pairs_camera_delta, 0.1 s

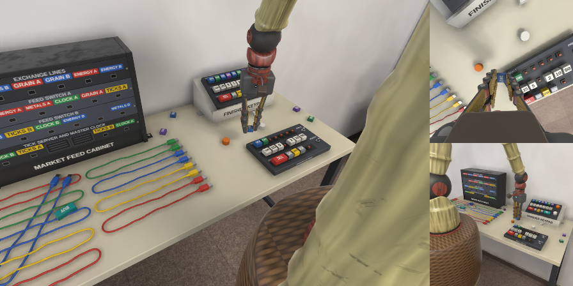R 115 -60 817, -4 77 64, 100 0 5, 21. Base. Camera 570, 3 -76 -65

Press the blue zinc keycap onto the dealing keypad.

position x=+21 y=+3 z=+0 rotation rx=-0.2 ry=+14.0 rz=+11.4 grip=-6 | base forward=+0 left=+0 turn_left=+0.0
